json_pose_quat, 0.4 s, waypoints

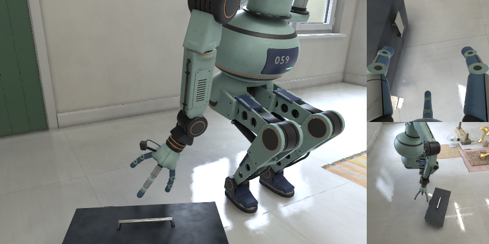R -45 -463 175, -27 -49 -83, -79 61 -11, 142, tips 0 -82 147, 71 41 147, -71 41 147. Camera 722 -774 677, -81 47 -34, 50 87 0
{"arm": {"position": [-0.045, -0.463, 0.175], "rotation": [0.235, 0.406, -0.866, 0.174], "gripper": 0.142, "thumb": [0.000, -0.082, 0.147], "index": [0.071, 0.041, 0.147], "middle": [-0.071, 0.041, 0.147]}}

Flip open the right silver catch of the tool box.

{"arm": {"position": [-0.047, -0.525, 0.167], "rotation": [0.215, 0.337, -0.893, 0.209]}}
